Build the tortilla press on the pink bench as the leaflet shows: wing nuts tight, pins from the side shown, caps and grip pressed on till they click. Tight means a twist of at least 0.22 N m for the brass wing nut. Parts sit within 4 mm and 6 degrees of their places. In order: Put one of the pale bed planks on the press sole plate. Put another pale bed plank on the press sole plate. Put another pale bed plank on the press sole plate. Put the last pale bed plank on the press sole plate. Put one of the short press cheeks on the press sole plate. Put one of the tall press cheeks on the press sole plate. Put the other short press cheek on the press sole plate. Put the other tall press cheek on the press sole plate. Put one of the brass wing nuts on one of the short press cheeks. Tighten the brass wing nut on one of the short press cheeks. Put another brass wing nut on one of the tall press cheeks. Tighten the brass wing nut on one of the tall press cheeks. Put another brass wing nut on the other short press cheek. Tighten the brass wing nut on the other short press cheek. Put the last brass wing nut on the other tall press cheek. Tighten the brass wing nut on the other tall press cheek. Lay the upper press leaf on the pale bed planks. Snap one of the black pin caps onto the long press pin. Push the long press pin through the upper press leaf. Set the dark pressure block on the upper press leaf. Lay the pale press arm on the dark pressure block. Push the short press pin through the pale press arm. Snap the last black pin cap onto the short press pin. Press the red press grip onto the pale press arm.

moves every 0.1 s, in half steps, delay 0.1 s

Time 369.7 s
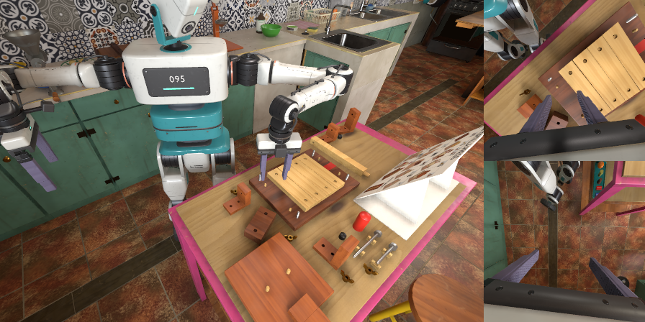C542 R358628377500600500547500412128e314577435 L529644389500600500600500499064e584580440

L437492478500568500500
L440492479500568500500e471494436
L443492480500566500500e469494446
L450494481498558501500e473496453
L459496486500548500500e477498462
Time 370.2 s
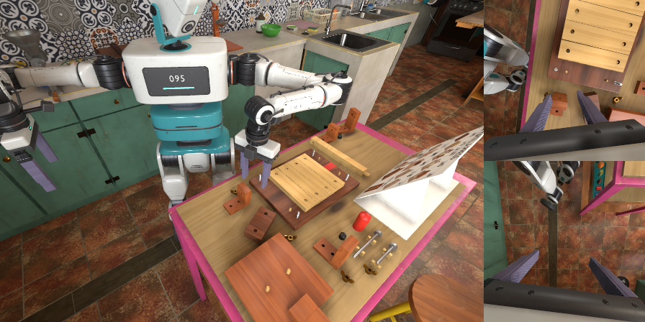C542 R358628377500600500547500412128e314577435 L511642382500600500575500434064e574579420

L471496489500532500500e481494473
L484498494500518500500e492500486
L494498496498508501500e499500498
L497500499
L498500501500500500500
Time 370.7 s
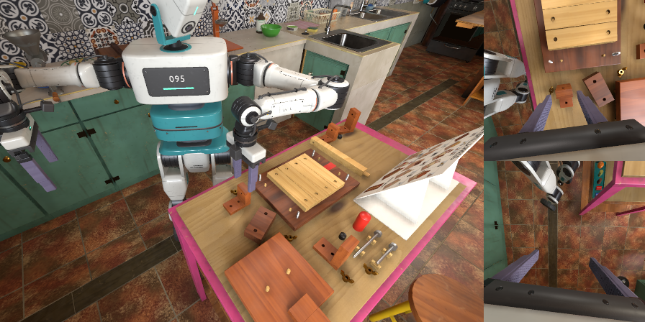C542 R358628377500600500547500412128e314577435 L506641380500600500559500419064e572578416

hold
hold
hold
L500516500500502500500
L500530500
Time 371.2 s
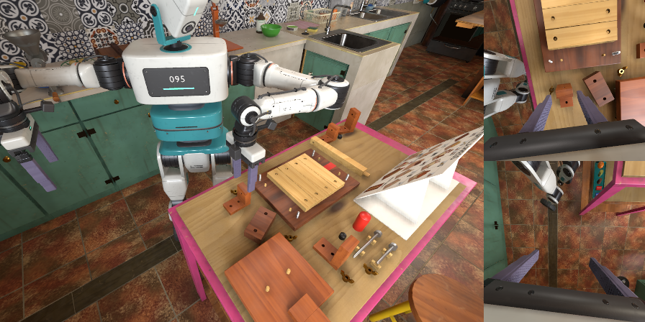C542 R358628377500600500547500412128e314577435 L505641380500600500558500419064e571578416

L501534502
L501530502
L500528500
L500528500
L498526501
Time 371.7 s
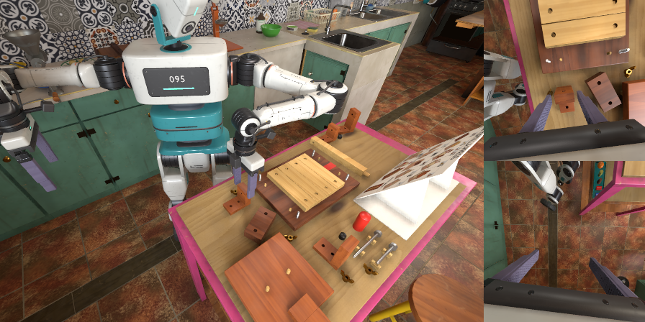C542 R358628377500600500547500412128e314577435 L506650380500600500558500418064e572582416

L500524500
L500514500
hold
hold
L500500500501500502460
L500500500501500502460
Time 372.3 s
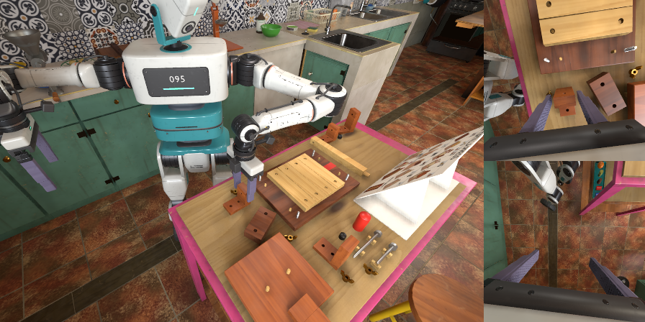C542 R358628377500600500547500412128e314577435 L505654380500600500558500418064e571584416

L500500500500500500460
L500500500500500500460
L500500500500500500490
L500500500500500500490
L500500500500500500490
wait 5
L500480500
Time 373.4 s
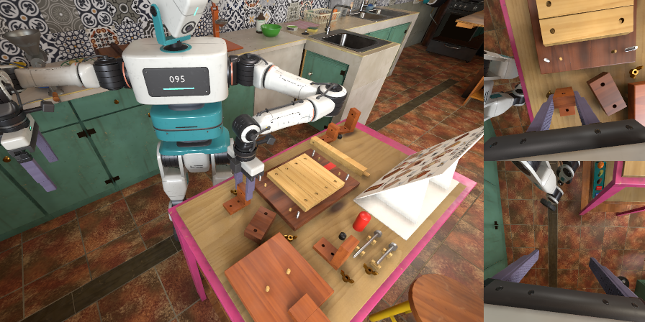C542 R358628377500600500547500412128e314577435 L505654380499600500558500418047e572584416

L502458499500496500500
L513448494500476500500
L527450488500454500500
L548458481500440500500
L561466475500432500500e518478531
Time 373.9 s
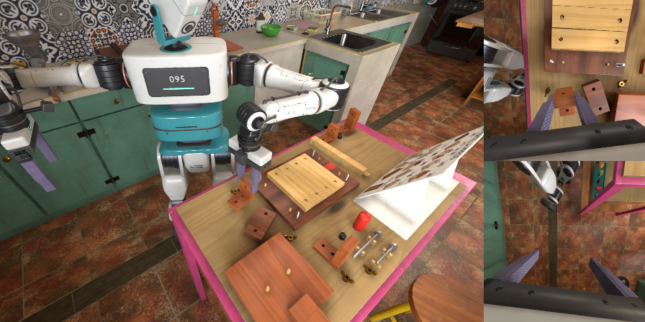C542 R358628377500600500547500412128e314577435 L510643378499600500576500435047e573580418

L568472472500428500500
L570476471502428499500
L573480472502428499500
L572482470499428498500
L572486470499430498500
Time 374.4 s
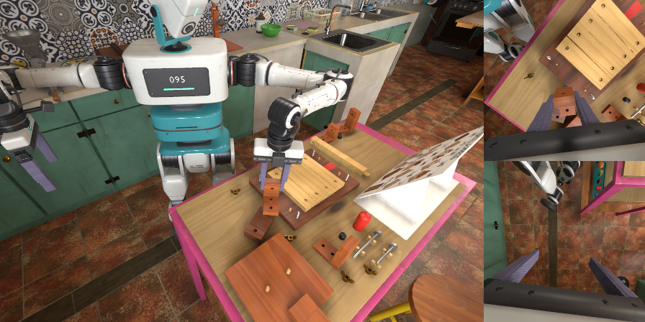C542 R358628377500600500547500412128e314578435 L529636371499600501600501498047e578577426

L570492471499432498500
L561502475500440500500
L546510481500452500500
L527512488499468498500
L513512494499480498500
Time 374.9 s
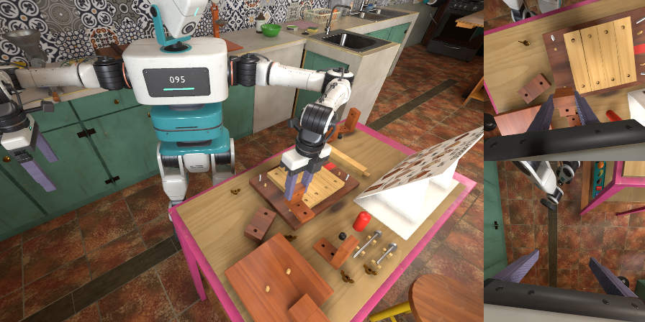C542 R358628377500600500547500412128e314578435 L545636364499600500586501551047e580578430

L504510498
L500504500500498500500
hold
L500500500
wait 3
L487498519e506494513
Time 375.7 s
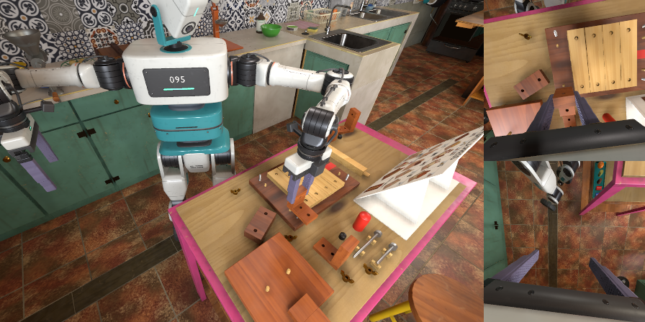C542 R358628377500600500547500412128e314578435 L546638364500600500583500556047e580578430

L476500535e508494518
L477502532497500499500e508500518
L484508523e506504513
L491506510e502502505
Le500500500
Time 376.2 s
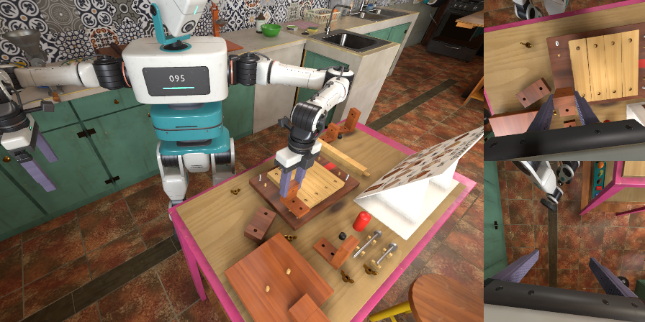C542 R358628377500600500547500412128e314577435 L541639370500600499583500556047e582578434

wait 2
L500502500
L500506500
L500510500
L500510500
L500510500
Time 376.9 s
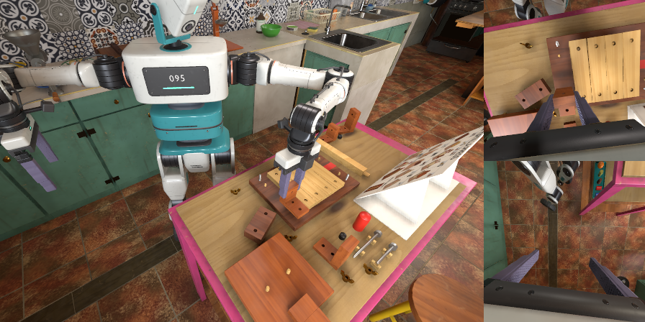C542 R358628377500600500547500412128e314577435 L541640370500600499583500556047e582578434

L500508500
L500508500
L500510500
L500510500
L500510500
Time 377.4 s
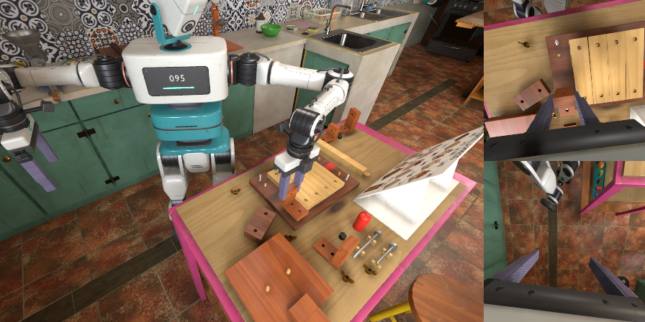C542 R358628377500600500547500412128e314577435 L541643370500600499583500556047e582579434

L500510500
L500510500
L500510500
L500510500
L500510500
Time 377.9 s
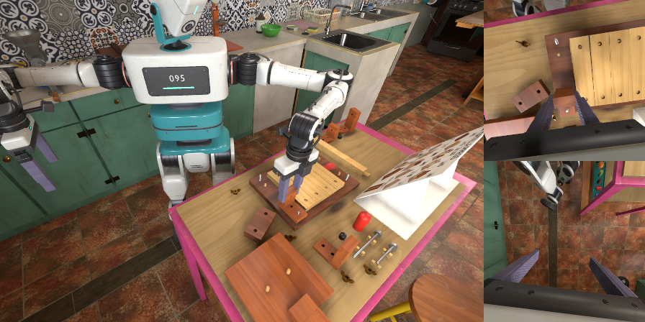C542 R358628377500600500547500412128e314577435 L541646370500600499583500556047e582580434

L500510500
L500508500
hold
hold
L500502500500500500512
hold
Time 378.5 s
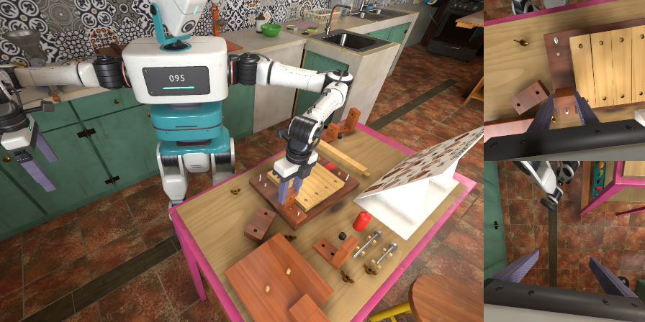C542 R358628377500600500547500412128e314577435 L541648370500600499583500556047e582581434

hold
hold
hold
hold
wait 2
L500480500
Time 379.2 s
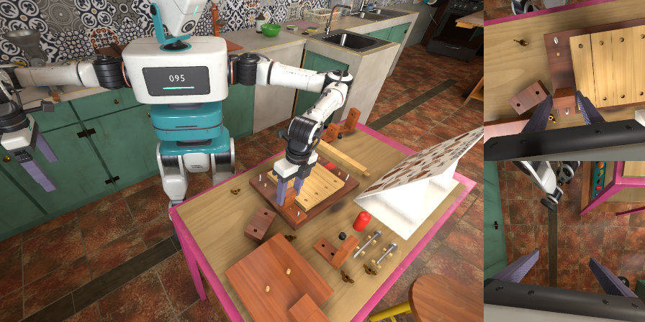C542 R358628377500600500547500412128e314577435 L541648370500600499583500556059e582581434

L500458500500500500504
L504448494
L511450484499498498500
L528462459496498495500
Re500502500 L545474434493498494500e489486474
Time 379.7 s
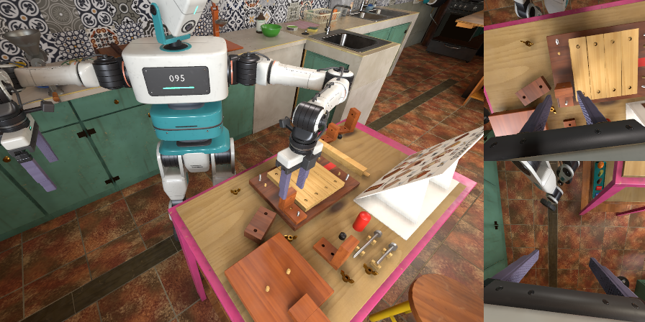C542 R358628377500600500547500412128e314577435 L543637368501600498582500557063e581578433

L555486423493496494500e484484468
Re501500502 L559490417490496493500e480492465
L560492414490496491500
L561494416490496491500
L561496416490496493500
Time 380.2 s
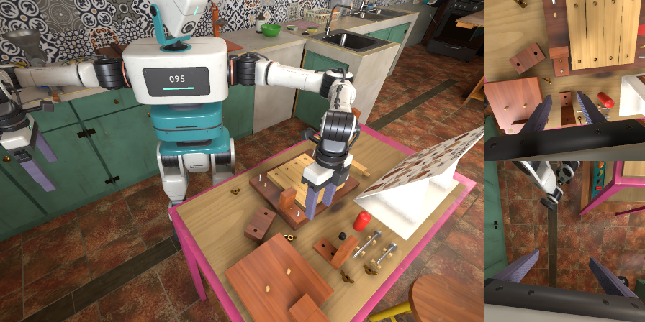C542 R358627377500600500547500412128e314577435 L558633346507599491580500560063e577576424

L557494417490496493500
L550496430492498492500
L542496442492498492500
L530498460493498494500
L517498475
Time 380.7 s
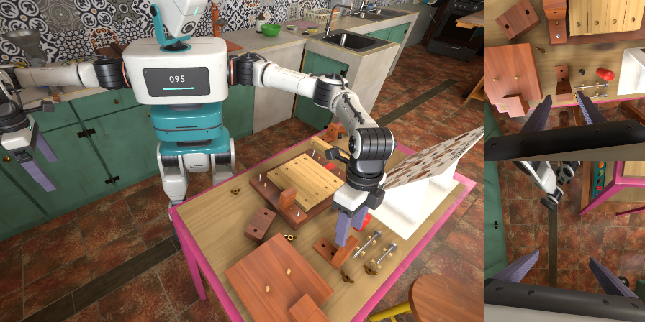C542 R358628377500600500547500412128e314577435 L572632327512598486579500562063e568575412

L508500488
L502500495497500499500
hold
L502500499
hold
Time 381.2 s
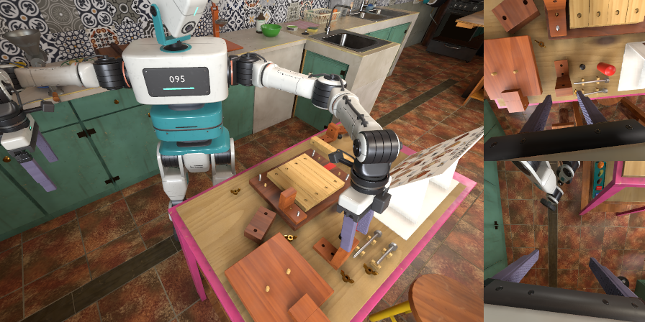C542 R358628377500600500547500412128e314577435 L573632325513598484578500562063e567575410

hold
hold
L500516500
L500530500
L502534499e502508499
L500530500e502502504
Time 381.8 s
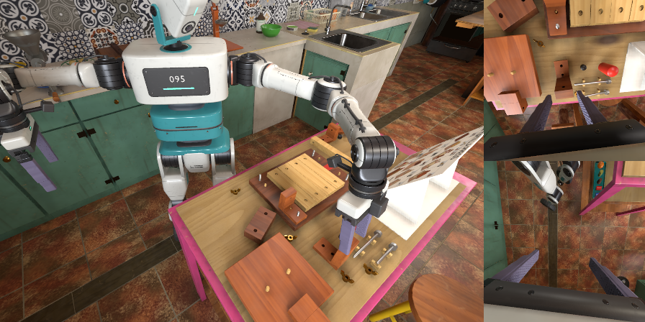C542 R358628377500600500547500412128e314577435 L573636324513598484578500562063e567577410

Re499502503 L500528500e501508502
L500526500
L500526500
L501526502
L500514500
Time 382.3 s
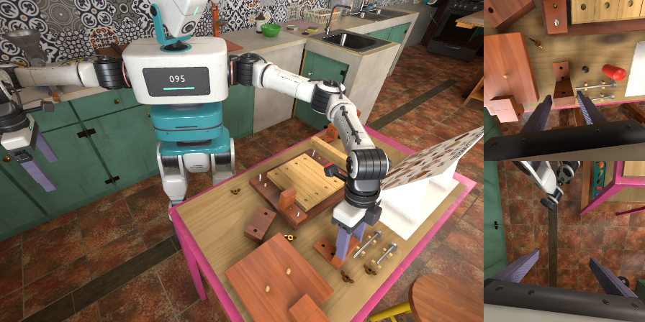C542 R358628377500600500547500412128e314577435 L574644325513598484578500562063e567580411

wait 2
L500500500500500500460
L500500500500500500460
L500500500500500500460
hold
L500500500500500500460
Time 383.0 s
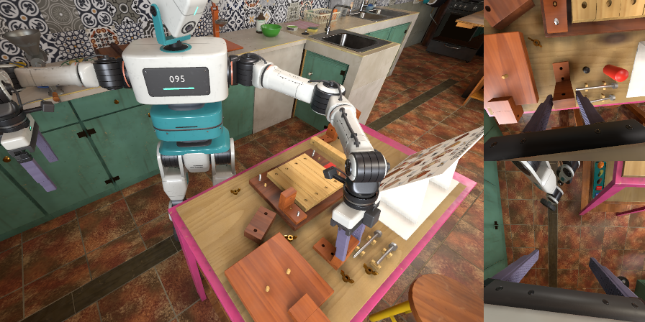C542 R358628377500600500547500412128e314577435 L574645324513598484578500562047e567580411

L500500500500500500490
L500500500500500500490
L500500500500500500490
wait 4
L500478500
L501456502
L502440514
L505438535
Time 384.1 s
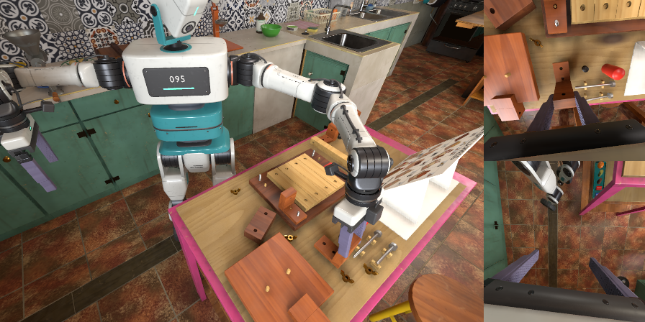C542 R358628377500600500547500412128e314577435 L574640325513598484578500562047e567578411

L513450564500502500500
L519466588e554486581
L520482598503502501500
L519492601503502501500
L520498603
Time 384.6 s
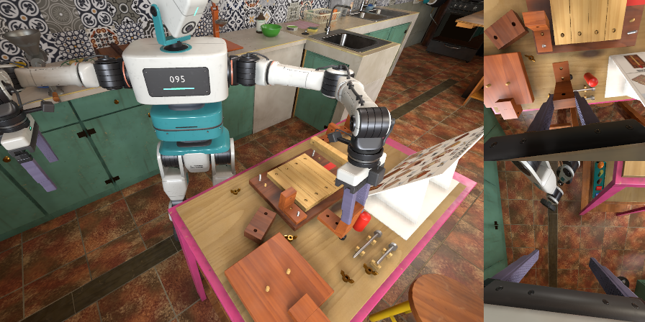C542 R358628377500600500547500412128e314577435 L577629343513598483579500561047e579575428

L520500605501502502500
L520502603
L520500603503502501500
L520500603
L520502603503502501500
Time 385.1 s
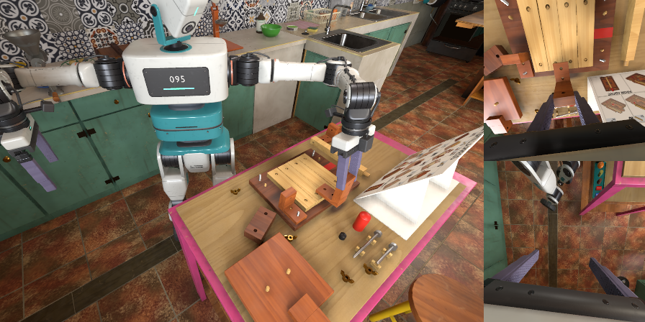C542 R358628377500600500547500412128e314577435 L583628371513598482580500560047e587578455

L521502602
L521500602501504502500
Re500498500 L520500603e479518599
L518500599e473520591
L516500585e472518574
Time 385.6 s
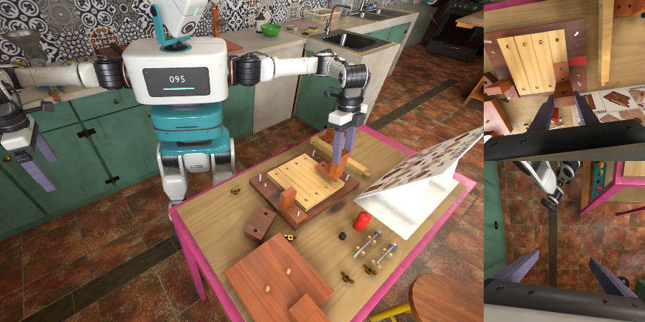C542 R358628377500600500547501412128e314577435 L589629399512598482582500558047e584581484

L514500570502502499500
L510500548502502499500
L507500530
L504500514
hold
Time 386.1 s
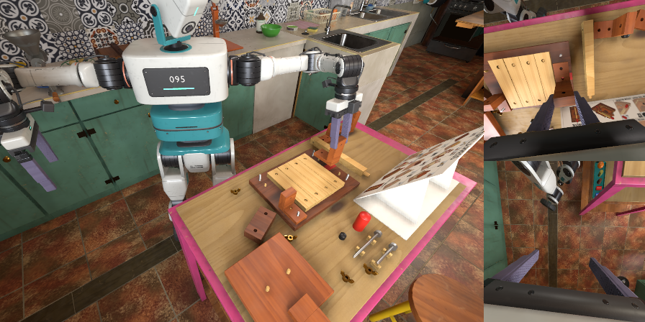C542 R358628377500600500547500412128e314577435 L592629416512598483582500557047e578584500

hold
L500498500
hold
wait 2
L488500516503500501500
L477500532503500503500
